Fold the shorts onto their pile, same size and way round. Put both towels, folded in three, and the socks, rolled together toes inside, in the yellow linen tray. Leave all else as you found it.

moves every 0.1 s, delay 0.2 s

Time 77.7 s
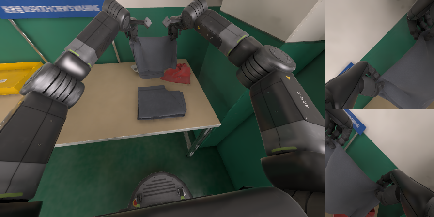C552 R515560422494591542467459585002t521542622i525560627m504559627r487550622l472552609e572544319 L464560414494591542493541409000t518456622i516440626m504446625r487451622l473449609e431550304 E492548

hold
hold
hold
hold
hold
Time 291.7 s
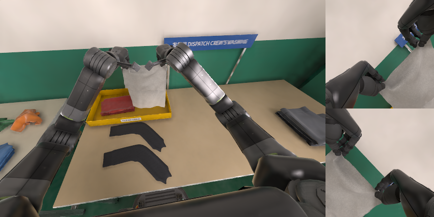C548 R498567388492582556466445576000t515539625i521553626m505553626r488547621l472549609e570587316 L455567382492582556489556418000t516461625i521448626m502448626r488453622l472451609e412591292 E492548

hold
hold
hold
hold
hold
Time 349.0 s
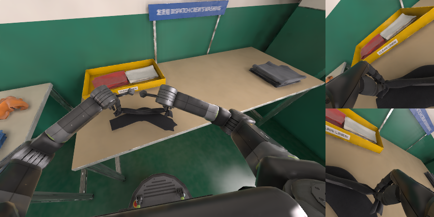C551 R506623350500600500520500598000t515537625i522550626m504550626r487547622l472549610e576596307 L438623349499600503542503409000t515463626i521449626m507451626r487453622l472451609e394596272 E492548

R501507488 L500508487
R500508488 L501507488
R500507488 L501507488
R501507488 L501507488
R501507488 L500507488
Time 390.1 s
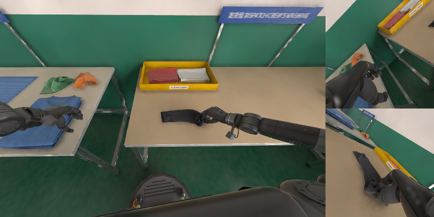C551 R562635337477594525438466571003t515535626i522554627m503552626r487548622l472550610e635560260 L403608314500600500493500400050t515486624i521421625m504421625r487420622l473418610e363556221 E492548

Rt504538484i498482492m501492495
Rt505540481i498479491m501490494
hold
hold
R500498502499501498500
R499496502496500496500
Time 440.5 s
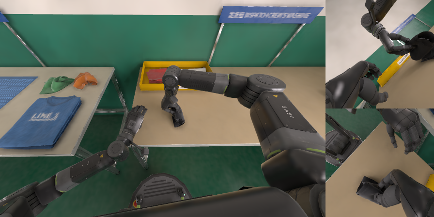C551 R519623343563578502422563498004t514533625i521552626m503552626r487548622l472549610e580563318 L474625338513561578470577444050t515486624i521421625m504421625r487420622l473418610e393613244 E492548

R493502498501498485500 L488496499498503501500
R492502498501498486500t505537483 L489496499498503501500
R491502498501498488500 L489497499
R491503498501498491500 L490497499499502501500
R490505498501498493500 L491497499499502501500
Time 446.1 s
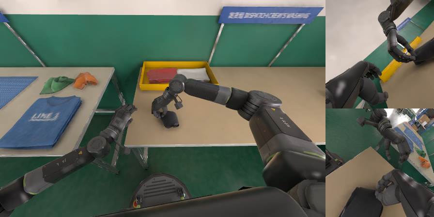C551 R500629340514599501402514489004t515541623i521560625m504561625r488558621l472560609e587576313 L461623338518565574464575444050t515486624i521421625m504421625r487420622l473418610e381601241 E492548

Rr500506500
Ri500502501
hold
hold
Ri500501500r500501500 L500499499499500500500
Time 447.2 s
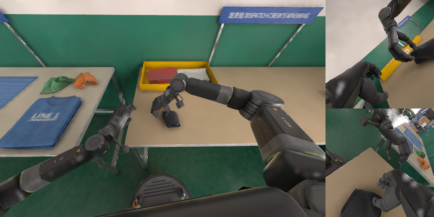C551 R501627340513599502402513488039t515520624i521574625m504574625r487573622l472576609e588575313 L459622338517568571464572440050t515486624i521421625m504421625r487420622l473418610e379598242 E492548

R504496499500499501500t500485501i500514501m500518500r500519499l500513494 L489491502492497503500
R504498499500499502500t500485499i500514499m500516500r500515500l500509496 L489491501492498503500
R505499499t500490498l500507497 L489491502492498503500
R505499499r500506500l499506497 L489490501491497502500
R504499499500499501500 L490490500491497502500
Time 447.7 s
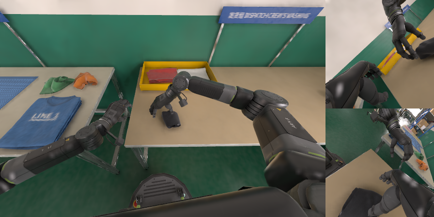C551 R502624340511599502402511486093t515494625i521601626m504602626r487601622l472598605e590575312 L453619340511579561464560429050t515486624i521421625m504421625r487420622l473418610e374587247 E492548

R504499499i500501500 L490490500492497501500
R505499499500499501500 L489490500492497501500
R505499499500499501500 L489490498492496501500
R504499499500499502500 L489489498492496501500
R504499499 L490489498492497501500
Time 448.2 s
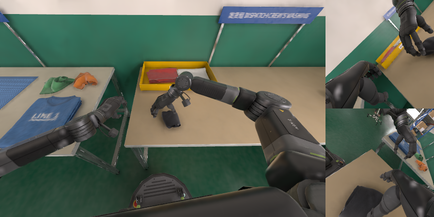C551 R504624340509600501402509485096t515488623i521605625m504606625r487607622l471604602e592575311 L447615340506587549466548419050t515486624i521421625m504421625r487420622l473418610e372579250 E492548

R504499499 L489489498491497501500
R504499499500499501500 L490490497491496501500
R504499499500499502500 L490490497492496501500
R505499499 L491491497492497501500
R505499499499500501500 L491492497492496501500
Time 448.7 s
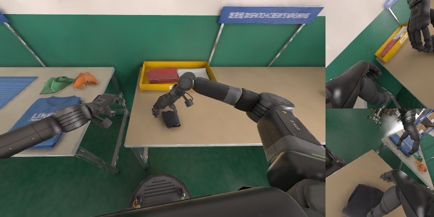C551 R506624340507600501402507484096t515488623i521604625m504606625r487607622l471604602e594576310 L441610339502594535471534411050t515486624i521421625m504421625r487420622l473418610e370572251 E492548

R504499499499499501500 L491492497492496500500
R504499499 L491493497492496500500e499489503
R504499499500499501500 L491493496492496500500
R504499499500499502500 L492494495492496500500
R504499499 L492494495492496499500
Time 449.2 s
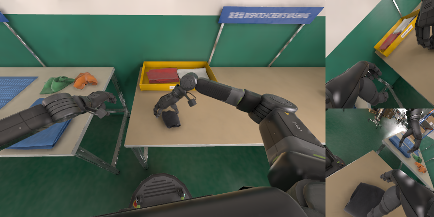C551 R508624340505600501402505482096t515488623i521604625m504606625r487607622l471604602e596576308 L436607337500598522477521405050t515486624i521421625m504421625r487420622l473418610e369567252 E492548

R504498499 L492494495492496499500
R504499499500499501500 L493494495492496499500
R505499499500499502500 L494495494493496500500
R505499499 L495496495494497500500
R504499499500500501500 L496497495495498500500
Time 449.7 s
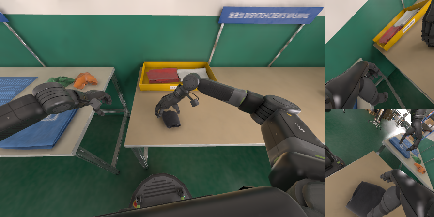C551 R509624340502600500402502481096t515488623i521604625m504606625r487607622l471604602e597576307 L431605334500600507484507402050t515486624i521421625m504421625r487420622l473418610e369564253 E492548

R504500498500499501500 L498498496496498500500
R503504499 L499498498
R502509499
R500513499
R500514499
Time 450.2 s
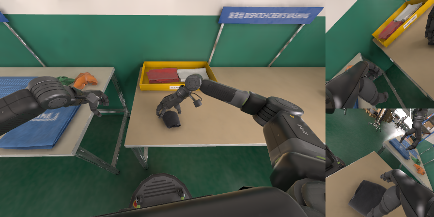C551 R511625340500600500402500480096t515488623i521604625m504606625r487607622l471604602e599577306 L429604332500600499488499401050t515486624i521421625m504421625r487420622l473418610e369563254 E492548

R501514499
R501514499
R500512499
R500510499
R501506499e500500501
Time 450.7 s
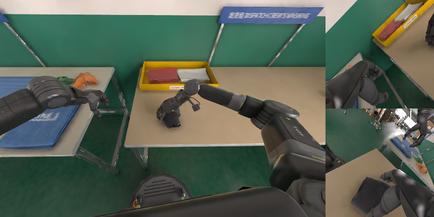C551 R511632340500600500402500480096t515488623i521604625m504606625r487607622l471604602e598580305 L429604332500600499488499401050t515486624i521421625m504421625r487420622l473418610e369563254 E492548

R501504499
hold
R500500499
R500500499
hold
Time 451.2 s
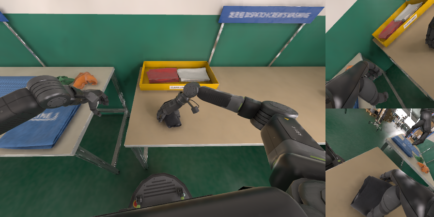C551 R511636340500600500402500480096t515487623i521604625m504606625r487607622l471604602e598581305 L429603332500600499488499401050t515486624i521421625m504421625r487420622l473418610e369563254 E492548

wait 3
Rt500501500
hold
hold
Rt501501500
Rt501502500
R502497500t501502500
R504495500t500503501
R507494500499501501500t500503501
R508497500t500499501
R508500501500500500500
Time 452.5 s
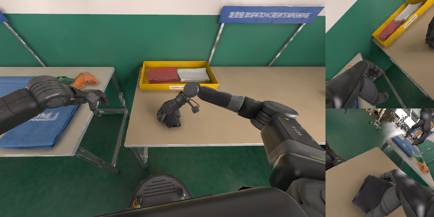C551 R512635340500600500402500480096t516490623i521604625m504606625r487607622l471604602e598581305 L429603332500600499488499401050t515486624i521421625m504421625r487420622l473418610e369563254 E492548

R506501501t500497500
R503502500
R501505499
R500505499
hold
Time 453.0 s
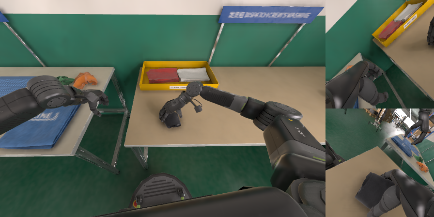C551 R515635340500600500402500480096t516488623i521604625m504606625r487607622l471604602e600581304 L429603332500600499488499401050t515486624i521421625m504421625r487420622l473418610e369563254 E492548

hold
R499499498t500503501i500499501m500499500r500499500l501499500
Rt499508502i500493501m500493500r500494500l501495503
Rt499513501i500488501m500488500r500488500l501492504
R500499499t500512500i500488500m500488500r500489500
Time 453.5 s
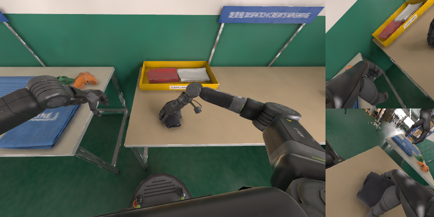C551 R514637340500600500402500480096t516489624i521603625m504606625r487606622l472603603e600581304 L429603332500600499488499401050t515486624i521421625m504421625r487420622l473418610e369563254 E492548

Rt500510500i500490500m500488500r500489500l500493503
R499498499t500510500i500490500m500488500r500489500l500493503
Rt500512500i500489500m500488500r500489500l500492503
Rt500511500i500490500m500488500r500489500l500489502
Rt500510500i500489500m500488500r500488500l500488500
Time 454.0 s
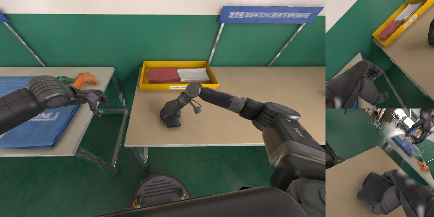C551 R514637340500600500402500480064t515507625i521585626m504587625r487588622l472592608e600581304 L429603332500600499488499401050t515486624i521421625m504421625r487420622l473418610e369563254 E492548

Rt500509500i500488500m500488500r500488500l500490499
Rt500509500i500489500m500489500r500488500l500491499
Rt500510500m500494500r500494500l500495500
Rt500504499i500495499m500498499r500493500l500493500
R501498499t501518495i500488497m500494498r500491499l500489500
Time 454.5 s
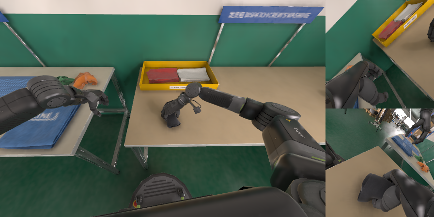C551 R514637340500600500402500480033t515521625i521569626m504569626r487570622l473575609e600581304 L429603332500600499488499401050t515486624i521421625m504421625r487420622l473418610e369563254 E492548

Rt503528491i500482495m500490497r500491499l500488500
Rt503526491
Rt502517495m500494499r500496500l500495500
Rt501510497i499491497r500496500l500497500
Rt501506499i499493499m501496500r500495500l500497500
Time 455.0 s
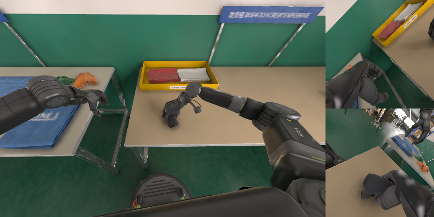C551 R514636340500600500402500480013t516534622i522561625m504562624r487561622l472562609e600581304 L429603332500600499488499401050t515486624i521421625m504421625r487420622l473418610e369563254 E492548

Rt500504499i499494499l500497500
Rt500503500r500496499
R500499499t500503500i500495499r501496499l500498500
Rt500502500m500498500
Ri500497500
Rt500503499r500498500l500499500
Rr500498500
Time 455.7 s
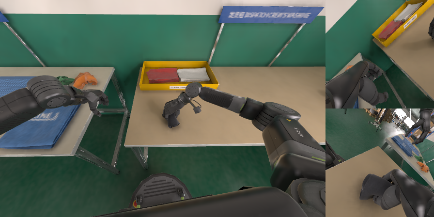C551 R514636340500600500402500480018t515527624i521560626m504560625r488555622l472556609e600581304 L429603332500600499488499401050t515486624i521421625m504421625r487420622l473418610e369563254 E492548

Rl500499500
Rt500503500r500498499
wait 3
R501496499r500498500l501499500
R501492499
R500487500
R500484500
R500482499500501500500
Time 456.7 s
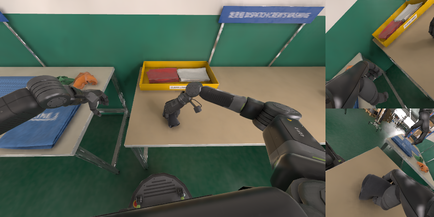C551 R514635340500600500402500480019t515526625i521560626m504560625r487554622l473554609e600581304 L429603332500600499488499401050t515486624i521421625m504421625r487420622l473418610e369563254 E492548

R501482498
R501482499500502500500
R502483500500504500500
R502483501500505500500
R503483501500504501500
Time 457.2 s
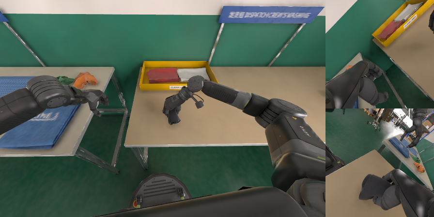C551 R514626340500600500402500482019t515526625i521560626m504559625r487554622l473554609e601578304 L429603332500600499488499401050t515486624i521421625m504421625r487420622l473418610e369563254 E492548

R503484501500504501500e504490500
R503486500500503500500
R502489500500503500500
R502492500
R502495500500501500500
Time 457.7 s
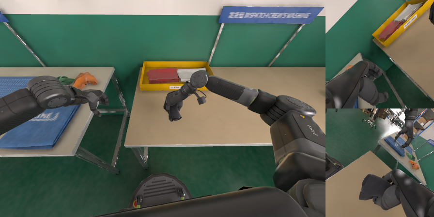C551 R515619341500600500401500489019t515526625i521560626m504559625r487553622l473554609e603574304 L429603332500600499488499401050t515486624i521421625m504421625r487420622l473418610e369563254 E492548

hold
R500499499
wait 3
R501498503500504500500
R500496507500507500500
R500494512500512500500
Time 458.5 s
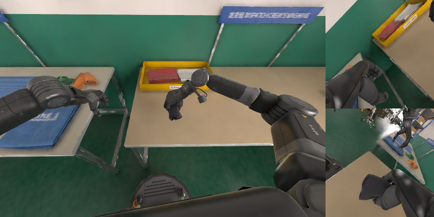C551 R515618341500600500400500491019t515526625i521560626m504559625r487553622l473554609e604573304 L429603332500600499488499401050t515486624i521421625m504421625r487420622l473418610e369563254 E492548

R499493516501515500500
R500492518501517500500
R499492518501517500500
R499493517500517500500
R499494516500517500500
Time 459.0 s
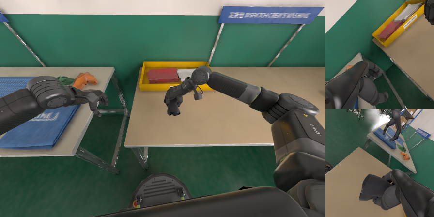C551 R515616348500600500401500512019t515526625i521560626m504560625r487553622l473554609e603572305 L429603332500600499488499401050t515486624i521421625m504421625r487420622l473418610e369563254 E492548

R499494517500517500500
R499494517501517500500
R498496516501517500500
R498497516501517500500e495495505
R498497516500517500500
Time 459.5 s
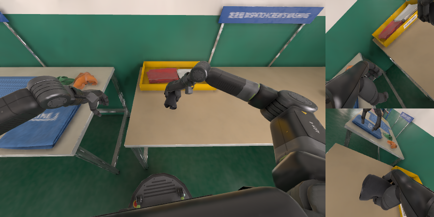C551 R514613357500600500409500541019t515526625i521559626m504559625r487553622l473554609e602570306 L429603332500600499488499401050t515486624i521421625m504421625r487420622l473418610e369563254 E492548

R498496516500518500500
R498497515500517500500
R497498515501517500500
R496498515501517500500
R495497514500517500500
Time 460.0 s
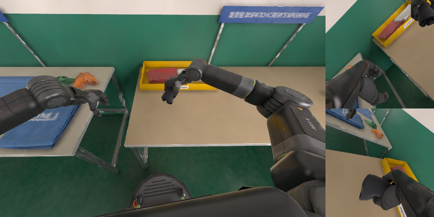C551 R513612365500600500423500564019t515526625i521559626m504559625r487553622l473554609e598568309 L429603332500600499488499401050t515486624i521421625m504421625r487420622l473418610e369563254 E492548

R495497514500517500500
R495498514501517500500
R495498514501517500500
R494498514500517500500
R493498514500517500500e480496509
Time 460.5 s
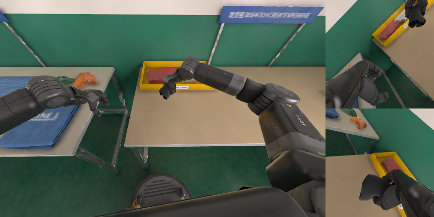C551 R510611373500600500448500586019t515526625i521559626m504559625r487553622l473554609e592568313 L429603332500600499488499401050t515486624i521421625m504421625r487420622l473418610e369563254 E492548

R493498513500517500500
R494498512501515499500
R495499510500513499500
R496499508500510500500
R497499505500507500500
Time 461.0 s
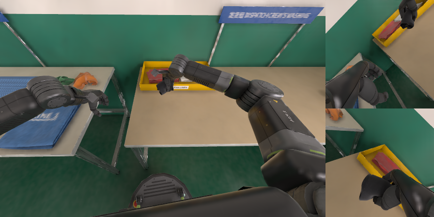C551 R507611381500600500475500597018t515526625i521559626m504559625r487553622l473554609e582567317 L429603332500600499488499401050t515486624i521421625m504421625r487420622l473418610e369563254 E492548

R499499502501504500500
hold
hold
hold
hold
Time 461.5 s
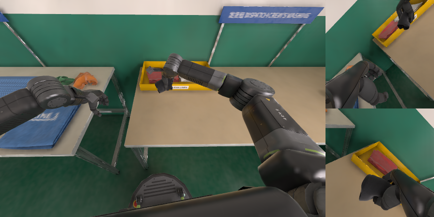C551 R505611383501600500486500599018t515526625i521559626m504559625r487553622l473554609e577567318 L429603332500600499488499401050t515486624i521421625m504421625r487420622l473418610e369563254 E492548

hold
B501499500
B503497499
B504496498
B505495497
B506494497
B507493497
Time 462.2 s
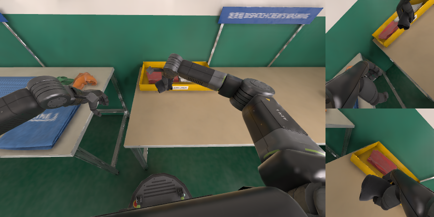C551 R506611384501600500486500599018t515526625i521559626m504559625r487553622l473554609e578567319 L429603332500600500488500401050t515486624i521421625m504421625r487420622l473418610e370563254 E492548

B507493497
B507492497
B507492497
B507492496
B507493496
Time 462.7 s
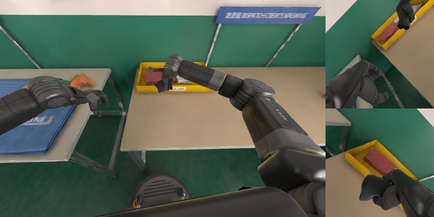C551 R505611383501600500486500599018t515526625i521559626m504559625r487553622l473554609e577567318 L429603332500600499488499401050t515486624i521421625m504421625r487420622l473418610e369563254 E492548

B507493497
B506494497
B505494497
B504495498
B504496499
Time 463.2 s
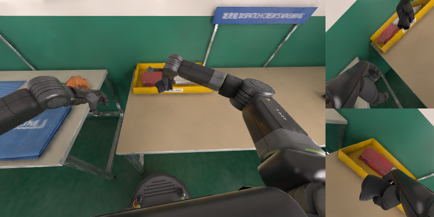C551 R505611383501600500486500599018t515526625i521559626m504559625r487553622l473554609e578567318 L429603332500600499488499401050t515486624i521421625m504421625r487420622l473418610e370563254 E492548

hold
B502499499
B506494497
B515484493
B526472487
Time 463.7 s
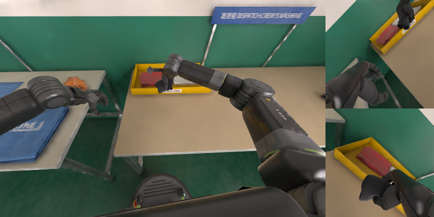C551 R505611383500600500486500599018t515526625i521559626m504559625r487553622l473554609e577567318 L429603332500600499488499401050t515486624i521421625m504421625r487420622l473418610e369563253 E492548

B535462483
B540456481
B540457481
B536461482
B530468485
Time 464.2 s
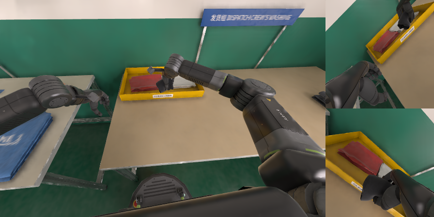C551 R506611384500600500486500599018t515526625i521559626m504559625r487553622l473554609e578568318 L430603333500600499488499401050t515486624i521421625m504421625r487420622l473418610e370563255 E492548

B520479491
B509491496
hold
hold
hold
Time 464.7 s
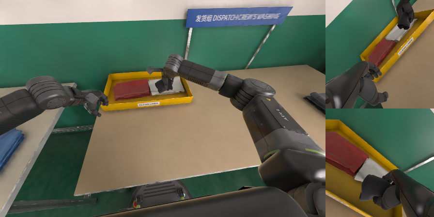C551 R505611382500600500486500599018t515526625i521559626m504559625r487553622l473554609e576567316 L429603331499600499488499401050t515486624i521421625m504421625r487420622l473418610e368562251 E492548

hold
hold
hold
hold
hold
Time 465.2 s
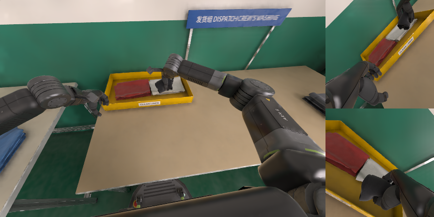C551 R505611384501600500486500599018t515526625i521559626m504559625r487553622l473554609e577567318 L429603332500600499488499401050t515486624i521421625m504421625r487420622l473418610e369563254 E492548

hold
hold
R502503501499500500500
R502508503498500500500
R503513505497500500500
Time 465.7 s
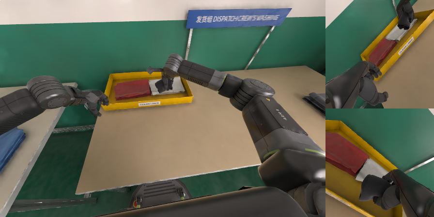C551 R505611384501600500486500599018t515526625i521559626m504559625r487553622l473554609e577567318 L429603332500600500488500401050t515486624i521421625m504421625r487420622l473418610e369563254 E492548

R503516506496500500500
R503518506496500500500
R503519505496500500500
R503520504497500500500
R502520503497500500500
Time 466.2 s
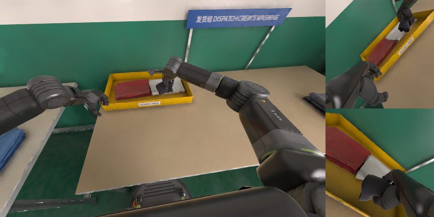C551 R506618386501600494486506599018t515526625i521559626m504559625r487553622l473554609e575570318 L429603332500600499488499401050t515486624i521421625m504421625r487420622l473418610e369563254 E492548

R501517502498500500500
R501515501498500499500
R501512501
R501509500499500500500
R501507500
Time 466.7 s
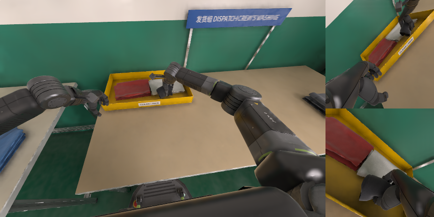C551 R507627388501599490486511598018t515526625i521559626m504559625r487553622l473554609e571574318 L429603332500600499488499401050t515486624i521421625m504421625r487420622l473418610e369563253 E492548

R501506499
R500506499
R501506499
R501506499
R501505500
